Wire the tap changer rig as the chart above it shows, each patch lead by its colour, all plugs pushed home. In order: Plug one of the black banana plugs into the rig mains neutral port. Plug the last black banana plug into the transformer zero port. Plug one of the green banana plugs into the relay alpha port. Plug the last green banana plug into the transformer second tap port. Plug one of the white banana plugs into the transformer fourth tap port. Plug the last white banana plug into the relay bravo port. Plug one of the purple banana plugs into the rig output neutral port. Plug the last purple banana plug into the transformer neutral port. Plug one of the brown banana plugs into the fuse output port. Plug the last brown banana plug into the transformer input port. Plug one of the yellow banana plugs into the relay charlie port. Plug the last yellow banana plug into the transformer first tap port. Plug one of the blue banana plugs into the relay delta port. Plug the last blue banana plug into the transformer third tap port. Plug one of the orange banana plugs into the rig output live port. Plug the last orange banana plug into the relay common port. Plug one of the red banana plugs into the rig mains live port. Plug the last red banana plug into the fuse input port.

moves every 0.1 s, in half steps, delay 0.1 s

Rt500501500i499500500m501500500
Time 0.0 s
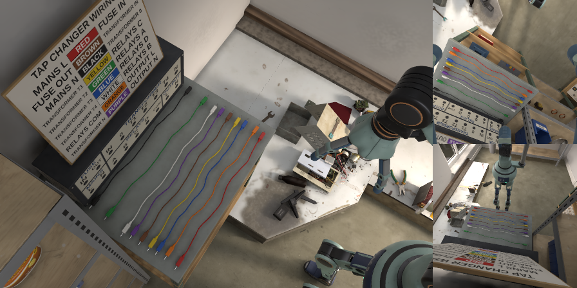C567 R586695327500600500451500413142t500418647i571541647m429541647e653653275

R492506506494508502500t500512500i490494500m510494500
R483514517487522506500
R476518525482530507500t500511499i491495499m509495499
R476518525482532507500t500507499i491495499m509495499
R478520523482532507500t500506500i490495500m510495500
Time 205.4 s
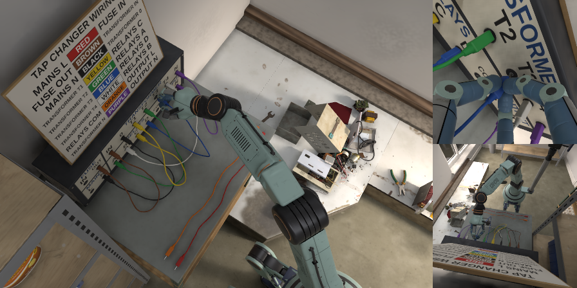C567 R479778402431560541518459590005t500487645i504503642m489507645e564727301

R498502503t499515491i489494492m516485487
R493502505t499518489i487493490m519483484
R488504509t499518489i487492490m520483484
R485506509500498500500t499518489i487492490m520482484
R485506509t499518489m520482483
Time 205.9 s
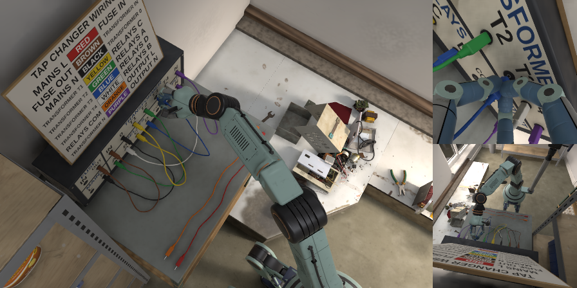C567 R478778403431560541517459590002t500488644i502501640m489507645e563728302

R484508510t499518489
R481508511t499519489m521483483
hold
hold
Rt500517490i488493490m524487483
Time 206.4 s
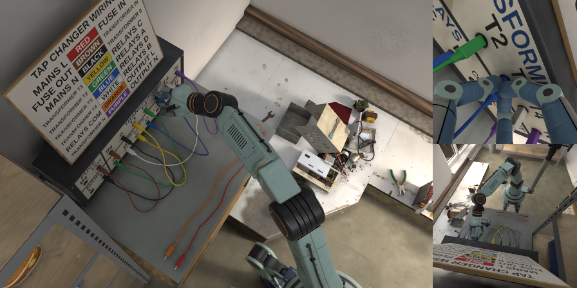C567 R476778404431560541517459590001t500488644i501500639m488506645e562729304

hold
hold
R496504502t500512493i491495493m517490489
R501502498t500504498i497498498m505497497
R502500497t500499500i501501500m499500500
R505500497
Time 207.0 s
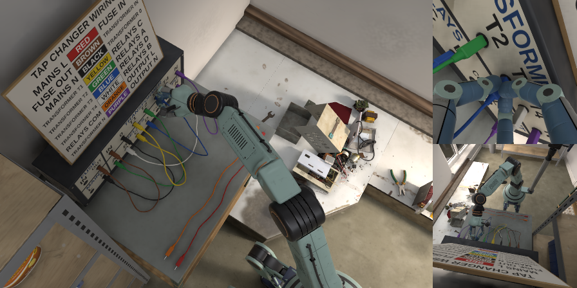C567 R476778404431560541517459590002t500487644i501500640m488507645e562728303

R509498495t500498500i502501500m499500500
R515492491t500500499i501500500m500499499
R522482484498500499500t500498500i503501501m498500500
R530474481496502499500t500498500m498500500
R534468479488508496500i507504503m497501501
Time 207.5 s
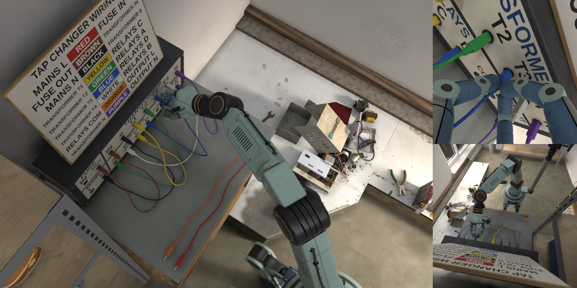C567 R480775401431560540517460590007t500484644i503501640m487508645e564726300

R537466478478514493500t500498501i510506504m497502501
R538474481476522491500t500497502i511507505
R538484484477528490500i509505504
R537496488483530489500t500498501i506504503m498501501
R540504491487534490500
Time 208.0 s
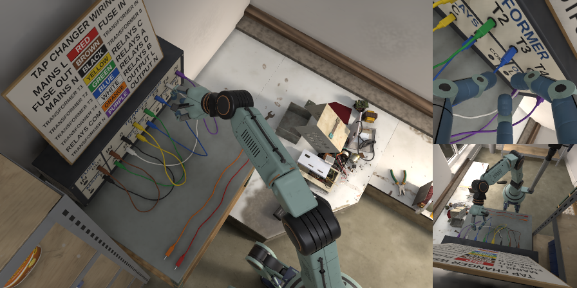C567 R491769396443572540532475591021t500480646i515508645m483510646e568722294

R542508492492536491500
R542508492492536491500
R542508492490534490500
R541510494490534490500
R539510492490536490500
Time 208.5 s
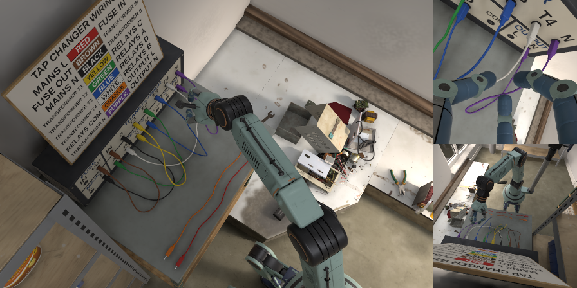C567 R503771394464580548558479578024t500480647i517510646m482510647e570719288

R539508492490536490500
R541508494492534491500
R541508494492536491500
R541508494492536491500
R541510494492536491500
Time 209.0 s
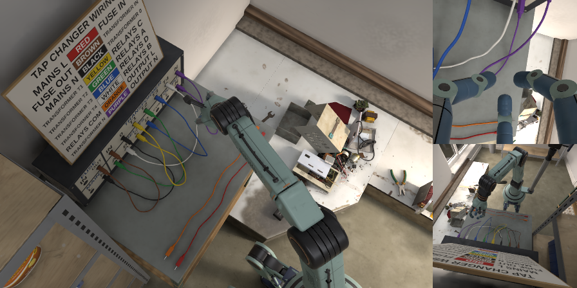C567 R515773392488586550580479557024t500480647i517510646m482510647e570718287

R541512494492536491500
R539514495495536491500
R539516495496536492500
R539518492499536492500
R538520494502536491500
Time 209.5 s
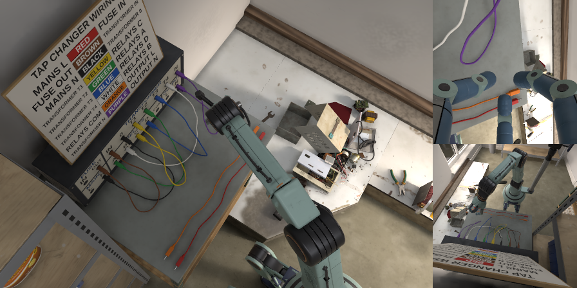C567 R527777390511589545593475528024t500480647i517510646m482510647e568719289

R535524494503536492500
R535526494506536492500
R535526494509534492500
R532530495512534491500
R529532495513534493500
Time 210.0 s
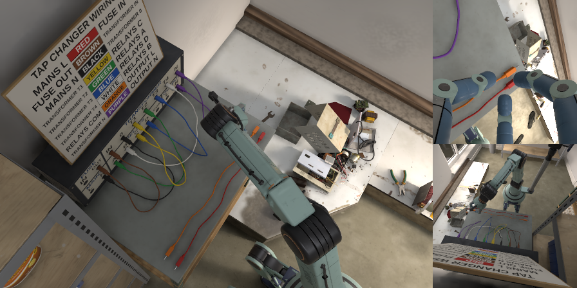C567 R538784388532584543594467494024t500480647i517510646m482510647e567720290

R527532495516532492500
R527532495517530491500
R525534497519530492500
R521534496519528492500
R512520497512516494500
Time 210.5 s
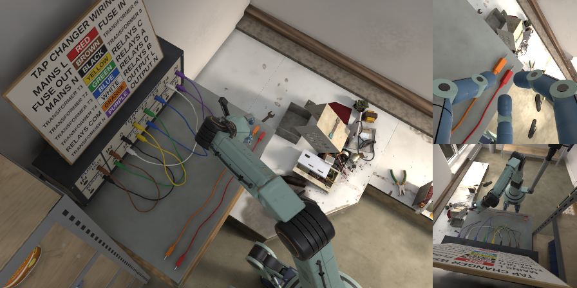C567 R546793387551574544585465461024t500480647i517510646m482510647e564722292

hold
hold
R500502500500500500500
hold
R502502501500498500500t500501500m501499500
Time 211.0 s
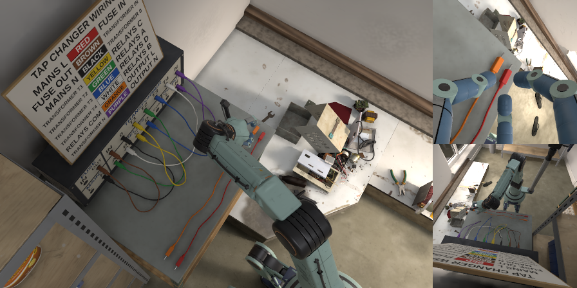C567 R547794387554572544583465456024t500480647i517510646m482510647e563723293

R514512508500486500500t500504499i495497498m506497498
R525524517500470500500t500501500i500499500m501500500
R528528519500464500500t500503499i496497499m504498498
R528528519500464500500t500499501i501501501m499501501
R528530519500464500500
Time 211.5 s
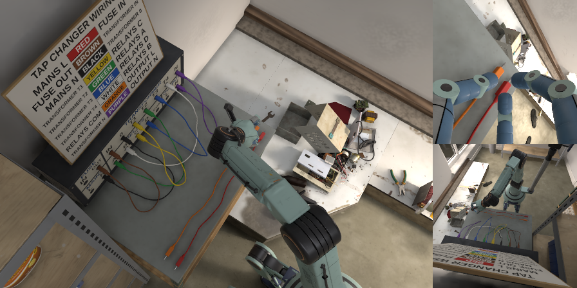C567 R552800391544572555590464475018t500483646i515508646m486508646e567720290

R526534518499466502500m498501501
R519532512499478502500
R509528505500488500500
R502518501
R499506502
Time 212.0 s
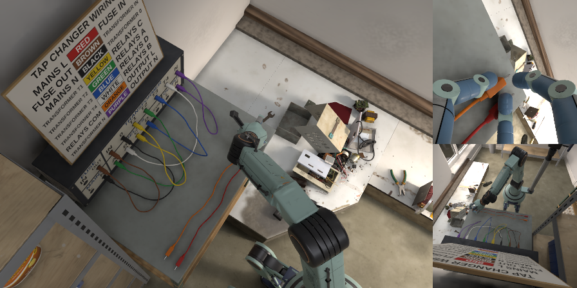C567 R556808394531572562593464495020t500481647i516509646m486510646e570718288

R492506507
R483508512m496499501
R478506516
R478504516m494498501
R485504509m494497502
